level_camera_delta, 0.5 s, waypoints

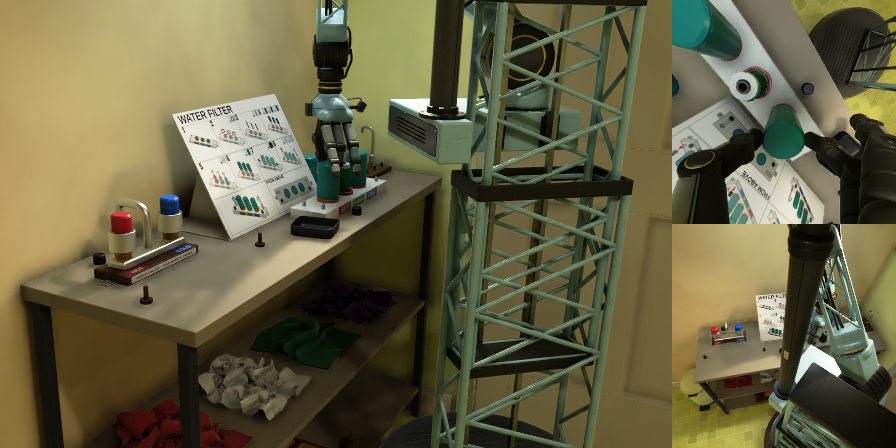R -6 420 1836, 1 100 -3, 42 -3 -91, 51, tips 0 -39 175, 30 95 176, 0 36 178, -30 107 171. Camera 1400, 1 30 95, 100 -3 0

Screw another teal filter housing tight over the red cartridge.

R500500499500510500485t500514497i500500500m500479494r500500500
